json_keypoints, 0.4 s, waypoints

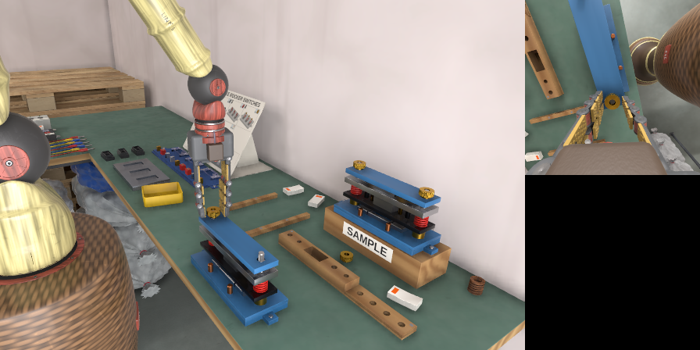R 386 117 150, 1 0 -100, -100 -8 -1, 39. Base. Camera 248 -696 570, 28 88 -38, 96 -29 2
{"arm": {"points": [385.2, 117.4, 270.3, 415.3, 119.1, 150.5, 356.4, 114.6, 150.2]}, "base": [0.0, 0.0, 0.000]}

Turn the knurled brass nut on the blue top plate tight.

{"arm": {"points": [385.0, 116.5, 270.4, 399.7, 142.7, 150.5, 372.0, 90.4, 150.3]}, "base": [-0.4, 0.5, 0.000]}
